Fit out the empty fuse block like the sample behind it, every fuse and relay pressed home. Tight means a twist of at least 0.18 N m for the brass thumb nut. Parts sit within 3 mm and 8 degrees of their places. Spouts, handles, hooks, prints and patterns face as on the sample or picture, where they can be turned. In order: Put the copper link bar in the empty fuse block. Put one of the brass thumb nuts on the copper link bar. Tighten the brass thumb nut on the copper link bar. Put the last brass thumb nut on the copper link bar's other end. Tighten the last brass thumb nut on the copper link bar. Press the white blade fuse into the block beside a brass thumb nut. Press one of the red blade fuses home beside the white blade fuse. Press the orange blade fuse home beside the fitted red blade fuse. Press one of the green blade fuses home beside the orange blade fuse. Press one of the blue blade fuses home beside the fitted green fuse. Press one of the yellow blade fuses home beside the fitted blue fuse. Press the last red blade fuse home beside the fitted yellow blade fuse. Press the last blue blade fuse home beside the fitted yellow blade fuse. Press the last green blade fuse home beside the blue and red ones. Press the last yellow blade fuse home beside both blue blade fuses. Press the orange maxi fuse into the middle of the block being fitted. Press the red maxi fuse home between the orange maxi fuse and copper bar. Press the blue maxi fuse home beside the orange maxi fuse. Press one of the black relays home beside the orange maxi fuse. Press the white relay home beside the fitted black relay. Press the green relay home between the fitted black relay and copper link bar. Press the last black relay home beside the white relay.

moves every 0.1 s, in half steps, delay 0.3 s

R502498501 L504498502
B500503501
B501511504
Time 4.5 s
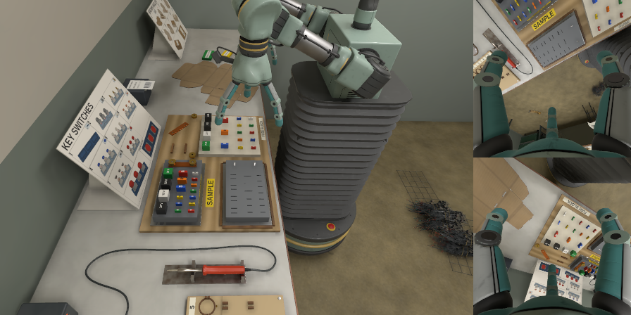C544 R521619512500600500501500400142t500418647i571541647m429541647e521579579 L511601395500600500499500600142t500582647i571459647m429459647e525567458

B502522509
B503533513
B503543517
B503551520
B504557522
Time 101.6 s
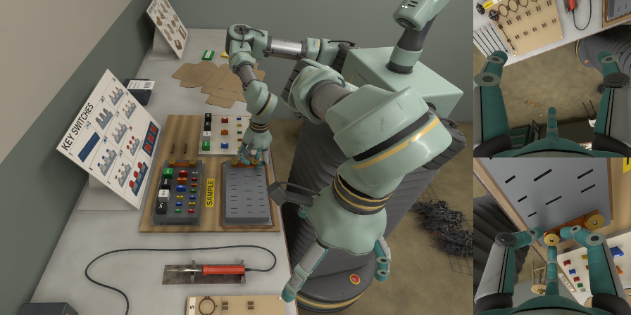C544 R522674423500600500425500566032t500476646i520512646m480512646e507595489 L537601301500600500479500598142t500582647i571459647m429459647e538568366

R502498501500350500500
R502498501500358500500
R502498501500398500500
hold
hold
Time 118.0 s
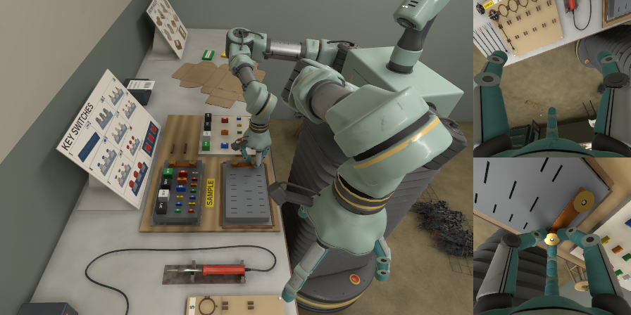C544 R522674423500600500504500600018t500482646i515509646m485508646e507601490 L537601301500600500479500598142t500582647i571459647m429459647e538568366

R499496502500598500500
R499496502500598500500
R499496502500600500500e501536503
R499496502500600500500
R499496502500600500500
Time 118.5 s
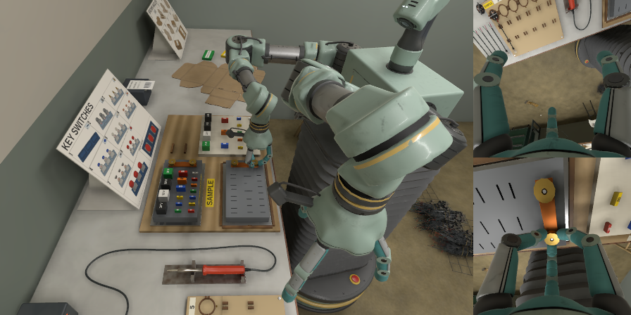C544 R522674423500600500574500567018t500483646i515509646m485508646e506607491 L537601301500600500479500598142t500582647i571459647m429459647e538568366

R501496503500598500500
R501496503500598500500
R501496503500598500500
R501496503500600500500i475488483m523482482
R501496503500600500500
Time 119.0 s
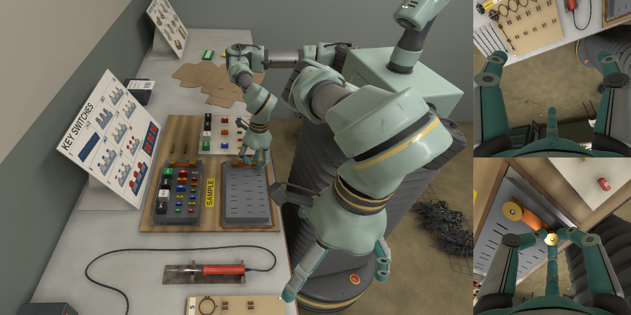C544 R522674423500600500600500501018t500483646i516507646m487510646e507615491 L537601301500600500479500598142t500582647i571459647m429459647e538568366

R501496503500596500500i472491483m521479482
R503496503500578500500
R501496503500558500500i472495484m518475482
R502496501500542500500i472498485m517472483
R500496500500536500500i472500485m516470482
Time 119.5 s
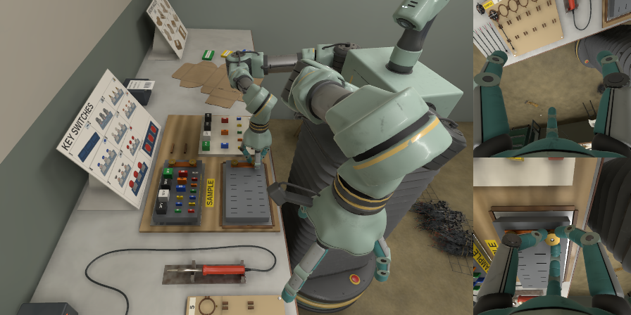C544 R522674423500600500581500442018t500483646i517502645m490515646e508621491 L537601301500600500479500598142t500582647i571459647m429459647e538568366

R500496500500534500500
R502498501500498500500i471502485m515468482
hold
Rt501520489i471503485m514467481
Rt501520489i471503486m515466481
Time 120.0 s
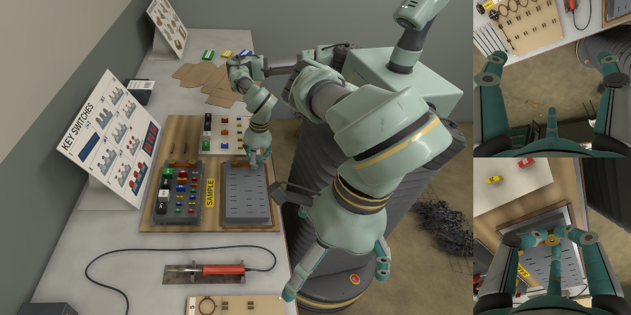C544 R522674423500600500565500424018t500483646i517502645m490515646e508624491 L537601301500600500479500598142t500582647i571459647m429459647e538568366

hold
R502498501500500500500t501521489i476495487
Rt501522488i486488490m515469481
Rt501524486i497481493m519479483
Rt500521489i500482496m520506493
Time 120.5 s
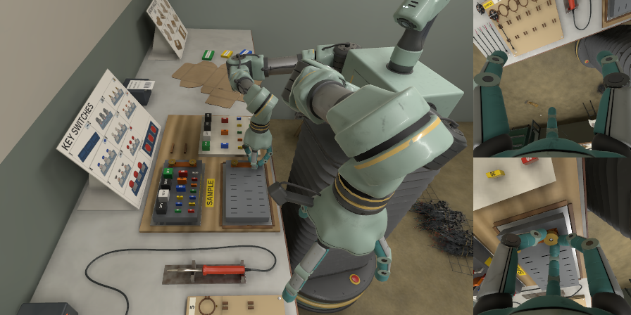C544 R521674422499600499570500429016t500482646i496514638m486506646e508623491 L537601300500600500479500598142t500582647i571459647m429459647e538568366

hold
Ri499483496m518504493
Rt500513493i504486499m512507497
Rt500500498i516493506m498514504
Rt500490500i526499509m487521507
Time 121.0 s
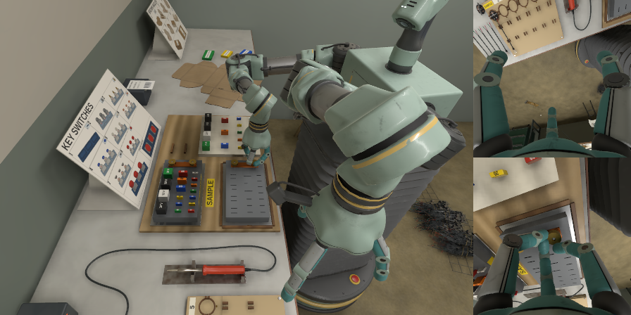C544 R521674423499600499570500429015t500484646i492514637m491489639e508622491 L537601301500600500479500598142t500582647i571459647m429459647e538568366

Rt500489501i530501510m483524508
Rt500490501i533502509m482525508
Rt500496501i532502509m491514504
Rt500501500i515499503m500504501
Rt500502500i500498500m504499500
Ri494497499
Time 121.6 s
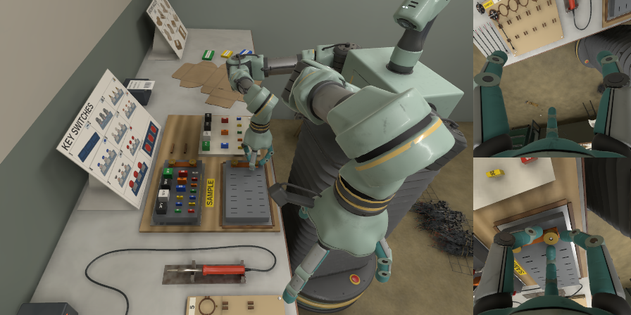C544 R522674423500600500570500429041t500473647i524515647m474515647e508623491 L537601301500600500479500598142t500582647i571459647m429459647e538568366

R502494501i493498499m502498500
R502482501i496499499
R500466504500502500500m500499500
R499462517500506500500
R500468535500510500500
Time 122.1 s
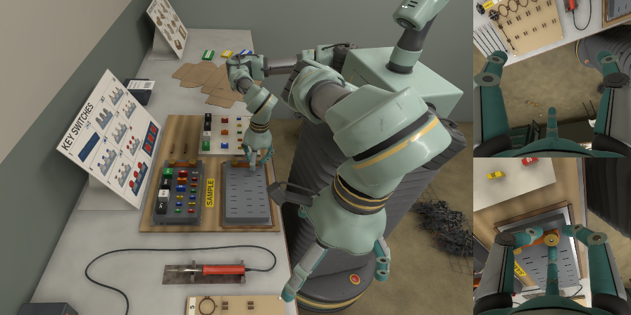C544 R522673423500600500570500429036t500474647i523513647m478513647e508622491 L537601301500600500479500598142t500582647i571459647m429459647e538568366

R501480564500518500500
R500490591500526500500
R499496619500534500500
R500498639500540500500
R500498648500542500500
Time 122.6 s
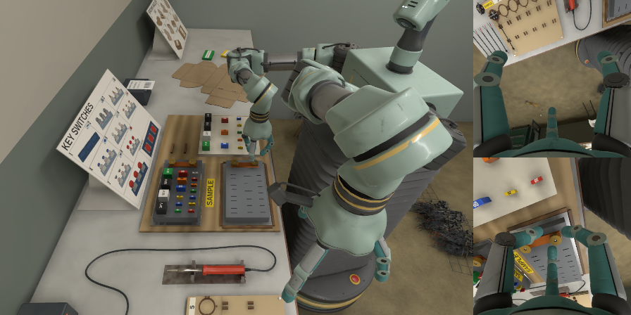C544 R521668432500600500563500423035t500474647i522513647m478513647e509619500 L537601300500600500479500598142t500582647i571459647m429459647e538568366

R501498650500544500500
R501496650502544501500
R500498648503542499500
R502500640503540499500
R502504629500538500500
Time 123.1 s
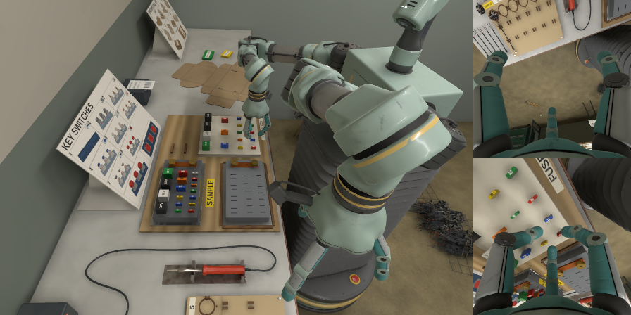C544 R521668463500600499537499407035t500474647i522513647m478513647e522620532 L537601301500600500479500598142t500582647i571459647m429459647e538568366

R501516611502532501500
R501528590502526501500
R501536564502518501500
R501534539500512500500
R500522520
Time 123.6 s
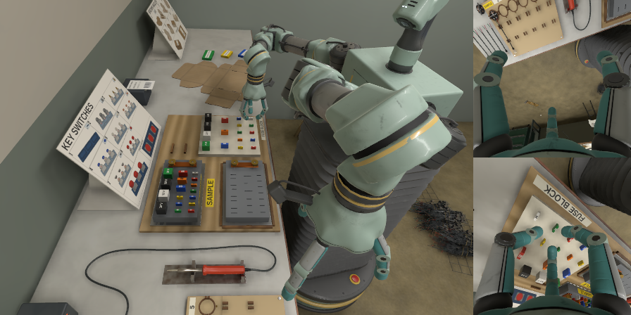C544 R521672491500600500510500400035t500474647i522513647m478513647e544617555 L537601301500600500479500598142t500582647i571459647m429459647e538568366

R501508507500504500500
hold
hold
hold
hold
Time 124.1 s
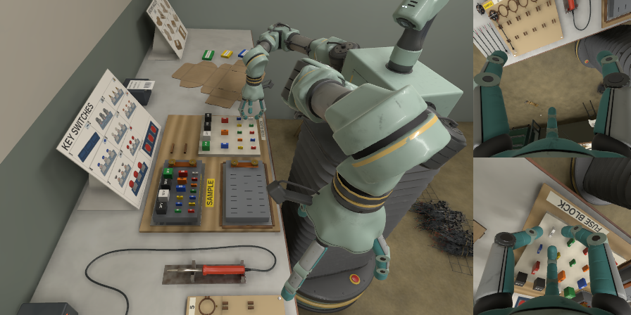C544 R521675495500600500505500400035t500474647i522513647m478513647e550618559 L537601301500600500479500598142t500582647i571459647m429459647e538568366

hold
R502498496
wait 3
R503506497t500505500i496498500m505497500
R503516497
R503520497t500505500i496498500m505497500
R503516499t500505500i495497500m505497500
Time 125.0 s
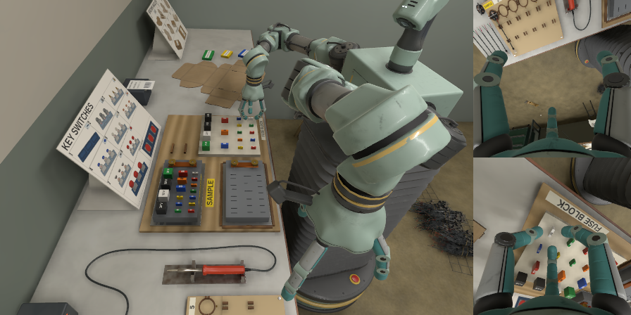C544 R521676494500600500505500400034t500475647i522512647m478513647e550618559 L537601301500600500479500598142t500582647i571459647m429459647e538568366

Rt500505500m505497500
Rt500505500i495497500m505497500
Rt500505500i495497500m506497499
Rt500505500i495497500m506497499
Rt500505500i495497500m505497500
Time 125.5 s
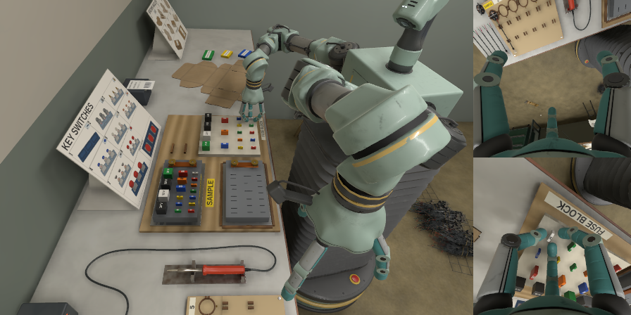C544 R521679494500600500505500400017t500484647i515509647m486508647e550619558 L537601301500600500479500598142t500582647i571459647m429459647e538568366

Rt500505500i495497500m504497500
Rt500508496i490494494m509494494
Rt500523485i473484477m527484477
Rt500535472i462477458m538477457
Rt500537468i463476456m537476454
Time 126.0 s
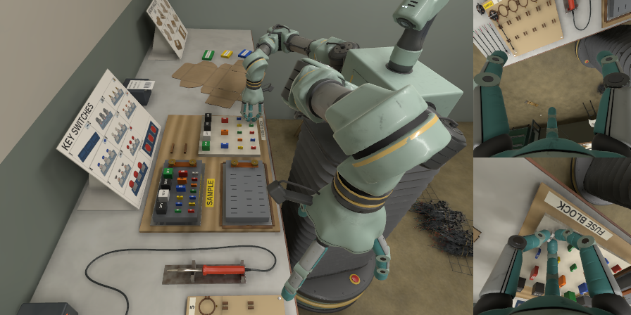C544 R521679494500600500505500400006t500488648i509506647m492506647e550619559 L537601301500600500479500598142t500582647i571459647m429459647e538568366

Ri463476455m538476453
Rt500535470m537476454
R503490497
R503478497
R503458493500492500500
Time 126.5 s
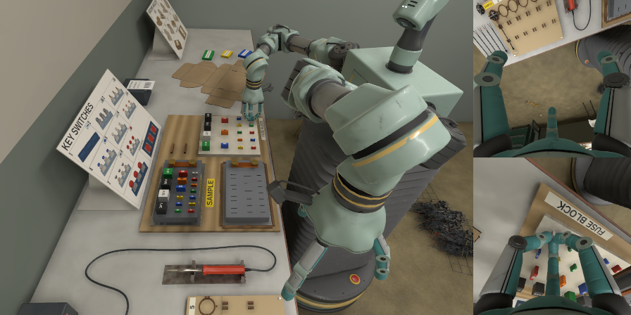C544 R521679494500600500505500400000t500491645i505506644m495506644e550619559 L537601301500600500479500598142t500582647i571459647m429459647e538568366

R503440482502480501500
R503436462502460501500
R503446441500438500500
R506462420500416500500
R506480403500398500500
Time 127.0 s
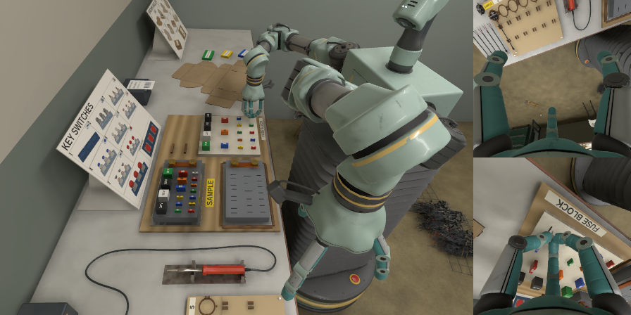C544 R521672493500600500512500401000t500491645i505506644m495506644e547617557 L537601301500600500479500598142t500582647i571459647m429459647e538568366

R508490393500386500500
R508496388500380500500e408490400
R509496387500378500500e413484393
R507496386500378500500e419476390
R509498387500378500500e427478384
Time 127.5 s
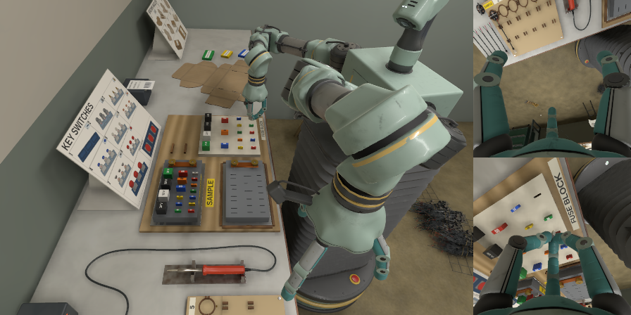C544 R522666472500600500578500437000t500491645i505506644m495506644e529616541 L537601301500600500479500598142t500582647i571459647m429459647e538568366

R508498388500378500500
R508498388500378500500
R508498388500378500500
R506498388499378502500
R508496388498376499500
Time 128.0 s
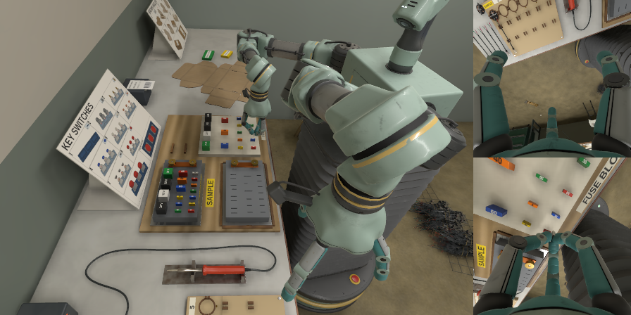C544 R523666448500600501597500523000t500491645i505506644m495506644e513611516 L537601301500600500479500598142t500582647i571459647m429459647e538568366

R507498390498380499500
R509498397498388499500
R506504409497402501500
R505512426499418502500
R504520445499436502500
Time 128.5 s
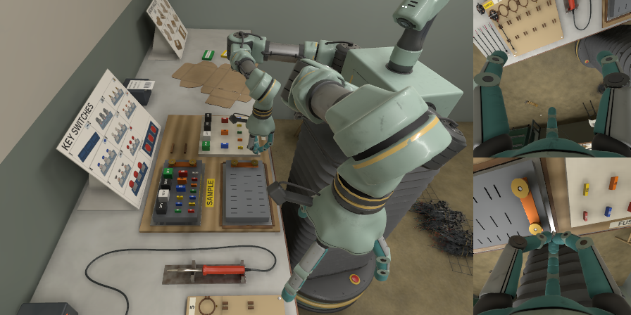C544 R524667424500600501544499590000t500491645i505506644m495506644e507604491 L537601301500600500479500598142t500582647i571459647m429459647e538568366

R503526462500456500500
R502522479498474499500
hold
R503504499
hold
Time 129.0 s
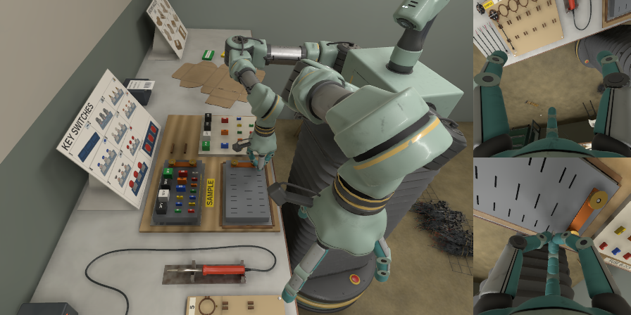C544 R525671412500600501500499600000t500491645i505506644m495506644e506603478 L537601301500600500479500598142t500582647i571459647m429459647e538568366

hold
hold
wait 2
R500498504
hold
R502498505
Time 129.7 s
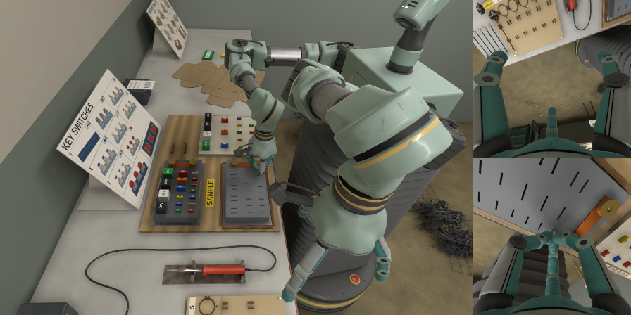C544 R525672411500600500498500600000t500491645i505506644m495506644e506604478 L537601301500600500479500598142t500582647i571459647m429459647e538568366

hold
hold
hold
hold
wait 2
R504500502
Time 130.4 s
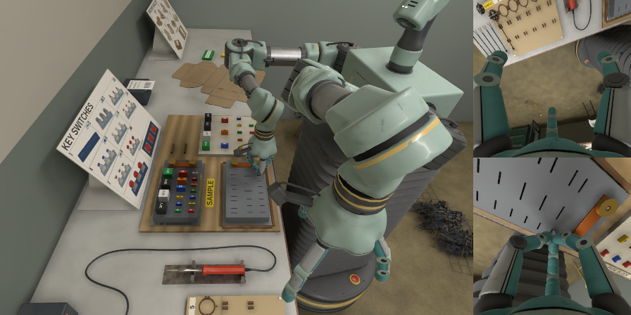C544 R525672412500600500498500600000t500491645i505506644m495506644e506604479 L537601301500600500479500598142t500582647i571459647m429459647e538568366

R504504502
R506508502
R504512502
R504518502
R502522501
R504520502
R501518503
hold
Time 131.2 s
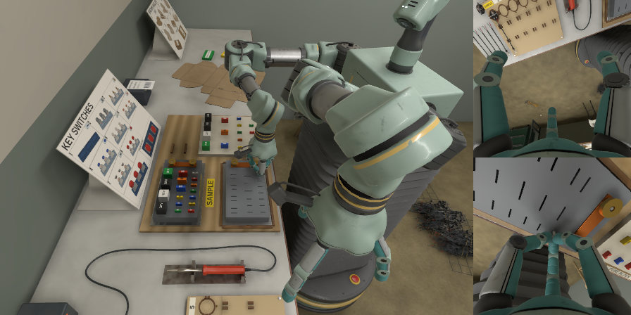C544 R525674412500600500498500600000t500492645i505506644m496506644e506605479 L537601301500600500479500598142t500582647i571459647m429459647e538568366

Ri464475456
R501514503
hold
R501518503
R501528503
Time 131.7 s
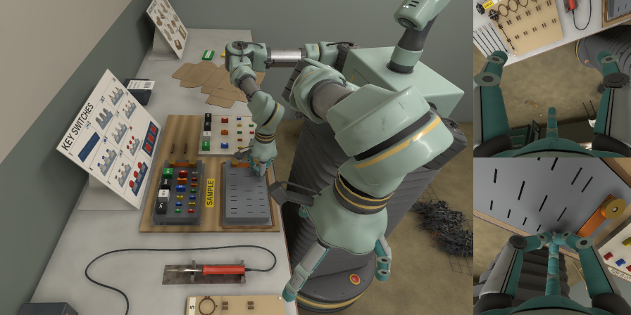C544 R525675412500600499498501600000t500492644i505506643m495506644e506606479 L537601301500600500479500598142t500582647i571459647m429459647e538568366

R501532503
hold
R501516503t500533472
R501500503
R501494503
R503492503
hold
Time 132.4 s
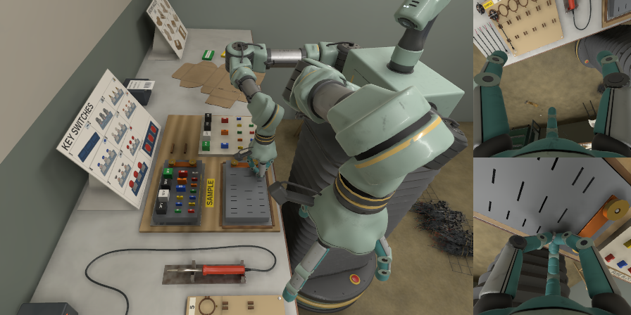C544 R525676412500600499498501600000t500493644i505507643m496507644e506606478 L537601301500600500479500598142t500582647i571459647m429459647e538568366

R503494503
hold
hold
R502496501t500527480i470479469m531479468
R502494501t500510495i488492492m513492492
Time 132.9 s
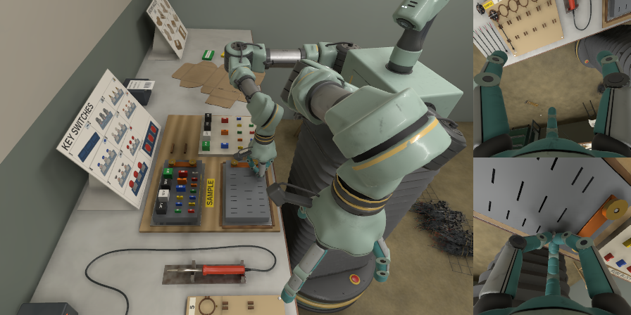C544 R525675412500600500498500600000t500492644i505506644m496506644e506606478 L537601301500600500479500598142t500582647i571459647m429459647e538568366

R502480501t500499500i501500500m499500500
R500464504t500498500i501501500m499501500
R501454518t500498499i502501499m498501499
R500456537t500495500i504502500m495503500
R498472566t500491501i509504501m491504501
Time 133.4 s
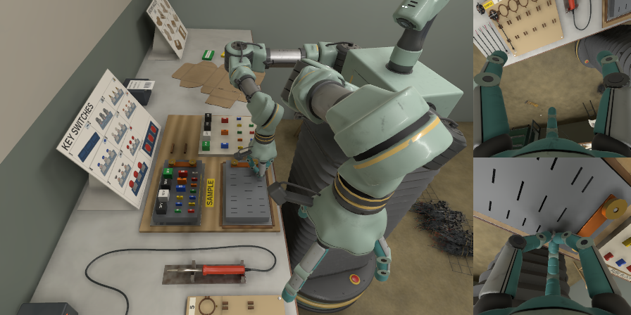C544 R525674412500600500498500600004t500489646i507507645m494507645e506604479 L537601301500600500479500598142t500582647i571459647m429459647e538568366

R496484596t500492502i509503502m490504502
R494494626t500494501i508502502
R493496645500498500500m495501501
R492498653t500498500
R493498655
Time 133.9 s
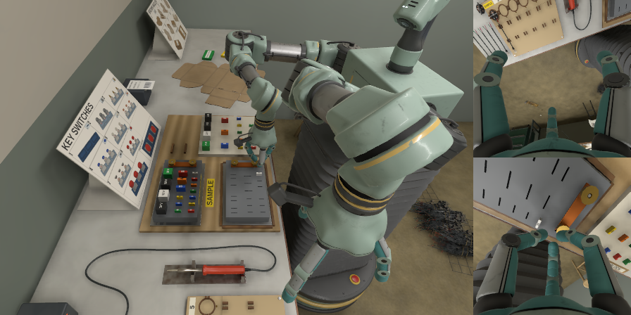C544 R524668424500600500498500600021t500481646i515510645m485511646e507600494 L537601300500600500479500598142t500582647i571459647m429459647e538568366

R494502647
R494506637i501500500
R495520613
R496532592
R499538565
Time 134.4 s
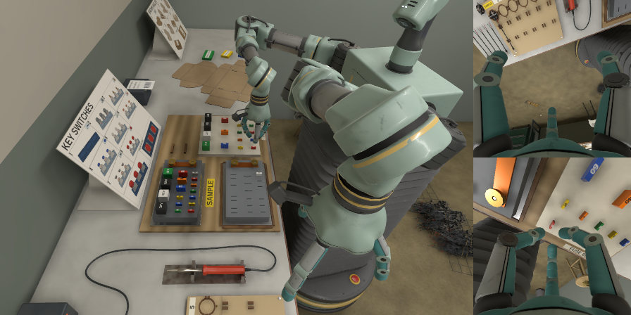C544 R522668458500600499497501600027t500478646i518511646m481511647e519599528 L537601301500600500479500598142t500582647i571459647m429459647e538568366

R499536543
R501522522502500501500
R501510509
hold
hold
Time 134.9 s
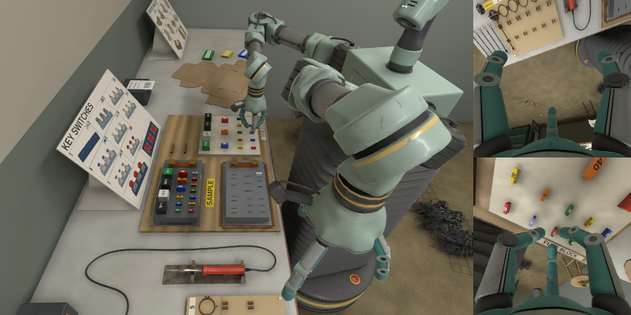C544 R521675473500600500497500600027t500478646i519511646m481511647e528603541 L537601301500600500479500598142t500582647i571459647m429459647e538568366

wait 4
R503496497
hold
hold
hold
R503508497t500503500i497498500m504498500
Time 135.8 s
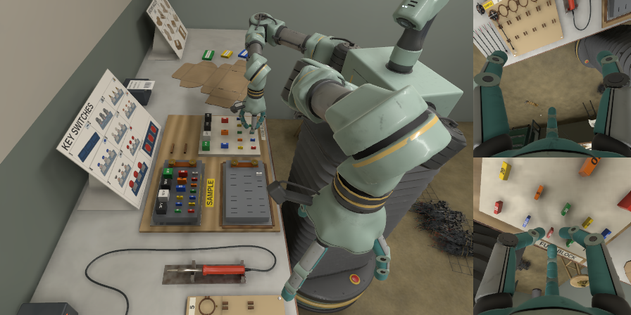C544 R521676473500600500497500600027t500478646i519511646m481511647e528603541 L537601301500600500479500598142t500582647i571459647m429459647e538568366

R503518497t500504500i496498500m504497500
R503520497t500504500i496498500m504497500
R503516499t500504500i496498500m504497500
Rt500504500i496498500m505497500
Rt500504500i496498500
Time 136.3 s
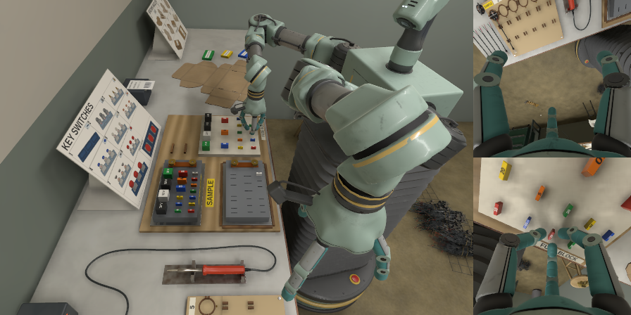C544 R522678472500600500497500600019t500482646i515509646m485509647e528605541 L537601301500600500479500598142t500582647i571459647m429459647e538568366

Rt500504500i496498500m505497500
Rt500504500i496498500m505497500
Ri496497500m501500500
Rt500514493i482489488m519489487
R503492499t500527480i467480468m534480467
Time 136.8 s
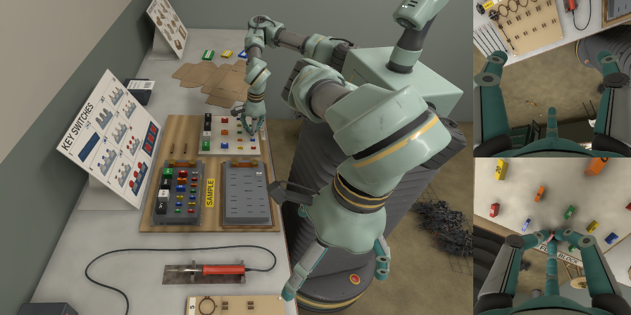C544 R522679472500600500497500600009t500487647i511507647m490506647e528605541 L537601301500600500479500598142t500582647i571459647m429459647e538568366

R503478499t500536469i461476451m540475450
R501458492i463477454m538476453
R503440477t500534472
R504436454
R507446427i463476455
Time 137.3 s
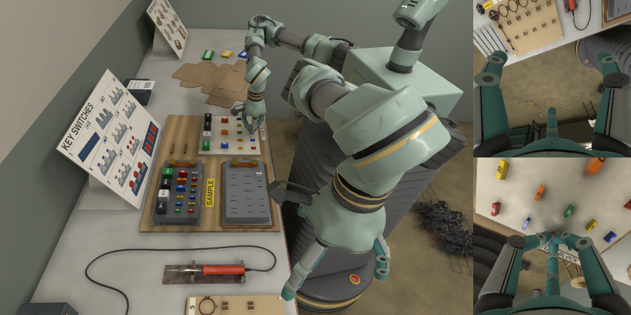C544 R521676472500600500497500600000t500491644i505505644m496505644e528604541 L537601301500600500479500598142t500582647i571459647m429459647e538568366

R507464401
R508480379
R509490365
R512496359
R512498359
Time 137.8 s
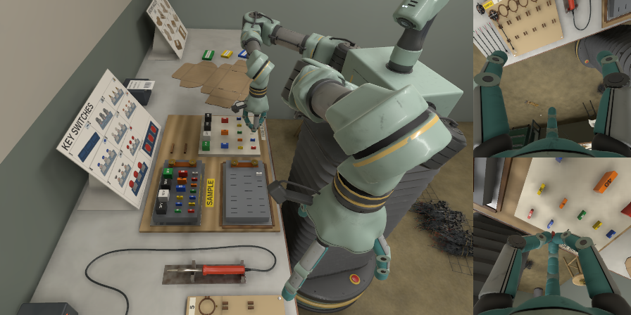C544 R522667457500600500497500600000t500491644i505505644m496505644e518599526 L537601301500600500479500598142t500582647i571459647m429459647e538568366

R512498359
R510498363
R509498371
R509504387
R507512407
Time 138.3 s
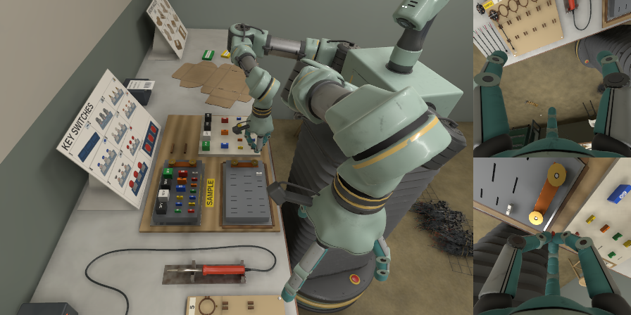C544 R524667424500600501497499600000t500491644i505505644m496505644e507600493 L537601301500600500479500598142t500582647i571459647m429459647e538568366

R505522431
R504526454
R503522473
R503512488
hold
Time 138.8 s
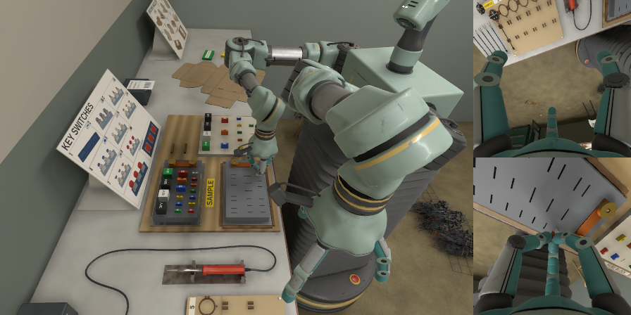C544 R525671406500600500497500600000t500491644i505505644m496505644e506602474 L537601300500600500479500598142t500582647i571459647m429459647e538568366

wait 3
R501498503
R500498504500502500500
hold
R502498505
hold
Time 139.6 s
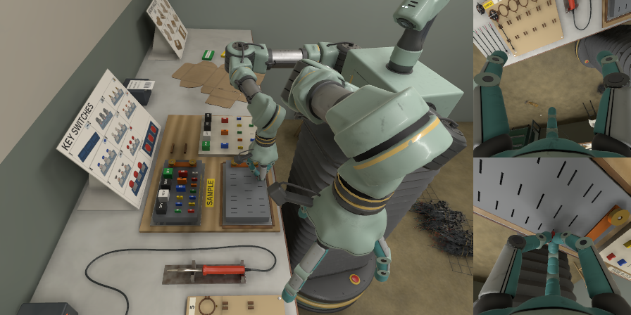C544 R525672405500600500497500600000t500491644i505505644m496505644e506604472 L537601301500600500479500598142t500582647i571459647m429459647e538568366

hold
R501498503
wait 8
R504500502
R506504502
R506508502
R506512502
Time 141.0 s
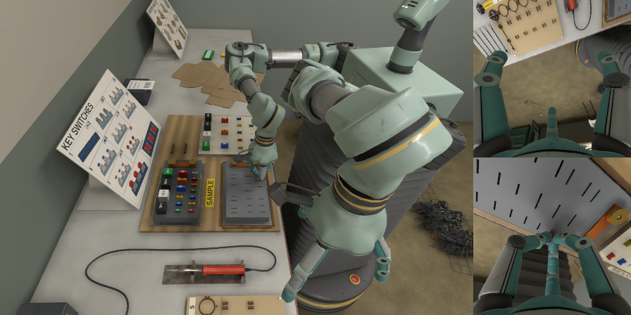C544 R525672406500600500498500600000t500491644i505505644m496505644e506604472 L537601301500600500479500598142t500582647i571459647m429459647e538568366

R504518502
R504524502
R501520503
R501518503
hold
